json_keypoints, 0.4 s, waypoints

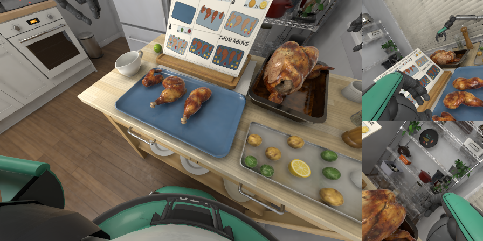R 616 -453 227, 36 -6 -93, 93 -2 37, 55, tips 15 12 124, 24 82 125, 6 82 126, -10 40 66, -21 39 60. L 529 341 280, 0 -44 -90, -43 81 -39, 14, tips 15 -32 124, 24 -62 125, 6 -61 125, -10 -40 66, -21 -39 60. Base. Head 9 50. Camera 116 11 411, 55 10 -83, 15 -99 -1
{"right": {"points": [572.5, -446.0, 338.7, 581.4, -452.5, 213.4, 651.2, -454.0, 241.0], "thumb": [15.0, 11.7, 124.3], "index": [23.6, 81.8, 125.4], "middle": [6.2, 81.9, 125.6], "ring": [-9.7, 39.9, 66.2], "little": [-21.3, 39.3, 59.9]}, "left": {"points": [529.3, 393.9, 388.0, 521.6, 355.3, 273.4, 536.3, 327.6, 286.8], "thumb": [15.2, -32.4, 124.2], "index": [23.9, -61.5, 125.2], "middle": [6.2, -61.4, 125.4], "ring": [-9.9, -40.1, 65.8], "little": [-21.5, -39.0, 59.5]}, "base": [0.0, 0.0, 0.000], "head": [0.150, 0.880]}

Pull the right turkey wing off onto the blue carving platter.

{"right": {"points": [689.5, -475.7, 245.8, 662.3, -488.3, 123.8, 735.9, -497.3, 131.1], "thumb": [15.0, 12.2, 124.2], "index": [23.6, 81.5, 125.3], "middle": [6.2, 82.1, 125.6], "ring": [-9.7, 39.9, 65.5], "little": [-21.2, 39.3, 59.9]}, "left": {"points": [530.2, 394.0, 387.3, 522.4, 355.4, 272.7, 537.1, 327.7, 286.1], "thumb": [14.9, -31.7, 123.9], "index": [23.6, -61.4, 125.5], "middle": [6.2, -61.8, 125.4], "ring": [-9.9, -40.1, 66.3], "little": [-21.0, -38.9, 60.0]}, "base": [0.0, 0.2, 0.000]}
